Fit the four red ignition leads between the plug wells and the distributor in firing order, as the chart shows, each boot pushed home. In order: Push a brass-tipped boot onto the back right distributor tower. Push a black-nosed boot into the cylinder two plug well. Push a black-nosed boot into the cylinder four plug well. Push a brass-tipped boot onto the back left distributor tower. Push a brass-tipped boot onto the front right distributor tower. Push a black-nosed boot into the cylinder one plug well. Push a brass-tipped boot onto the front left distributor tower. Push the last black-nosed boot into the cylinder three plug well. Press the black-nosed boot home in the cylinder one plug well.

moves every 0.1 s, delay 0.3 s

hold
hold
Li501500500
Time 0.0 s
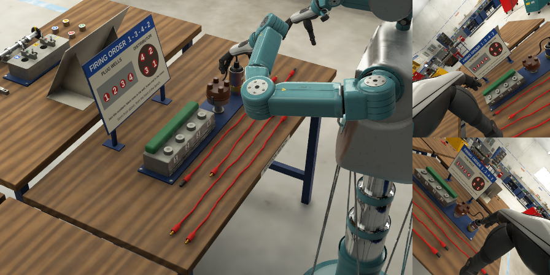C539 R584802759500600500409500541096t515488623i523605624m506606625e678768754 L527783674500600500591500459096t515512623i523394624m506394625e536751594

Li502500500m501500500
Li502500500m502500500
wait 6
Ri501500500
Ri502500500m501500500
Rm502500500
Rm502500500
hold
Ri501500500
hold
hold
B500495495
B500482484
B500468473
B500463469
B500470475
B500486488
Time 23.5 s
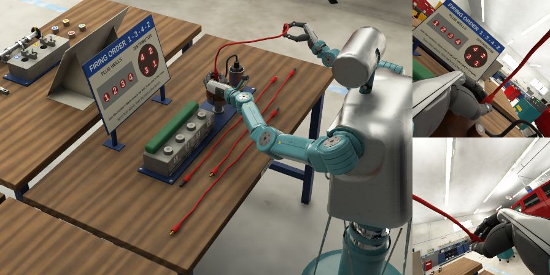C539 R581830824403509522512441580011t515533624i525559626m506559625e667872746 L507849770498510599600502501013t520467624i524438626m507439625e555842656

R497501495499500500500 L500499494t498507500i500494500m500493500e492503491
R493501489497499499500 L500497486t497506500i500496500m500494500e483507481
R488502481496498498500 L505496478500500499500t497504500i500497500m499496500e475508471
R485503474495497498500 L514495474499500497500e473508466
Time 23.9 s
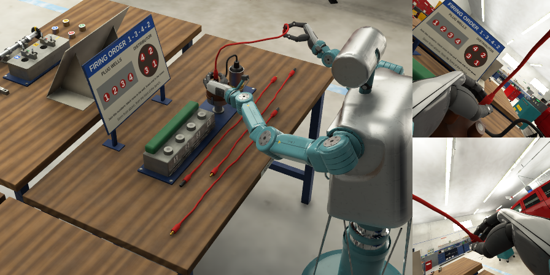C539 R581831824403509522512441580011t515533624i525559626m506559625e667872746 L507849770499511599600502501018t519469624i523436626m507437626e555842656

R481504467493496497500 L528494473497500495500e484515468
R477505462492496497500 L537493472495501494500t499500500e494519472
R475505460492495497500e477509475 L535492467493502495500e491513471
R474505458492495496500e488506483 L527493460490503496500e483504468
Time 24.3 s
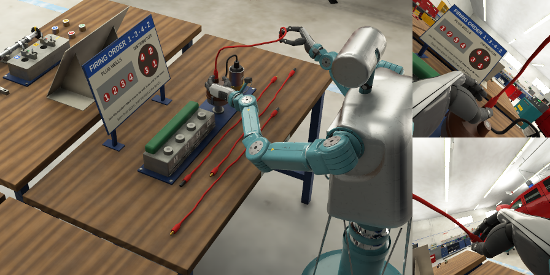C539 R575832814402513518508446584011t515533624i525559626m506559625e661877740 L511847760498512599600499502027t516474624i523432626m506432626e546845644

R474505457491495496500e496504491 L512496454486504500500e476494462
R474505458491495496500e499502495 L497498451484506503500e472485458
R474506458491495496500e499500498 L487500451483507505500e472479455
R474506458491495496500e498499501 L483500451483507505500e476475454
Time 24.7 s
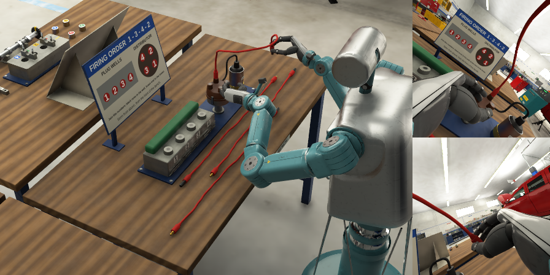C539 R564834796402520509500457590011t515533624i525559626m506559625e652881729 L525845745502524597600492500027t515474624i523432626m506432626e541850631

R475506458492495496500e497498505 L482500451483507506500e479473454
R475505458492495496500e495497509 L482500452483507506500e484472455
R475506459491495496500e490497507 L481500452483507506500e488472457
R476505461492495497500e487497506 L482500452483506506500e492472458
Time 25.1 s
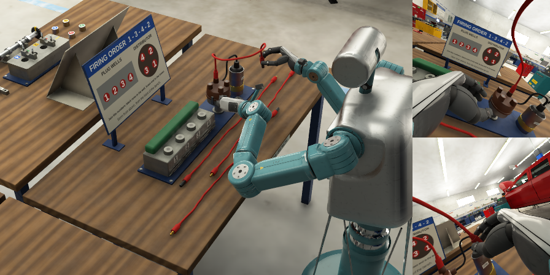C539 R553837778403526499491470595011t515533624i525559626m506559625e650881728 L520846723508548588600498492027t515474624i523432626m506432626e530843612

R479504466493496497500e488497505 L482501452483506505500e496473460
R484503473494496497500e490496507 L482501452483507505500e500474461
R489503481496497498500e492497504 L483501452483507506500e503476463
R492503488498498499500e494499500 L483502453483506506500
